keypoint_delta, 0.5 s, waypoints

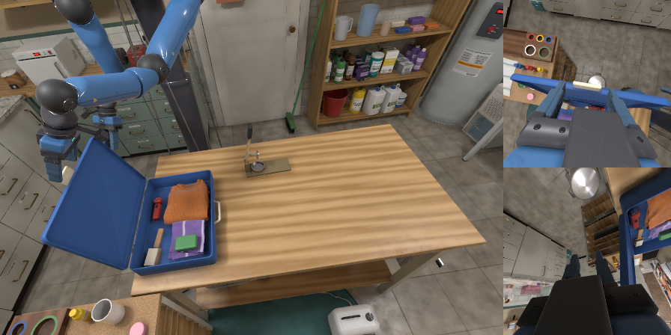R -633 611 686, -14 84 -53, 97 0 -24, 31. L -569 444 426, -48 86 -17, -13 12 98, 78. Base. Camera 837, -6 75 65, 100 8 0

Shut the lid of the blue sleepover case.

R500500500 L485525497498501498498500498 B500500500
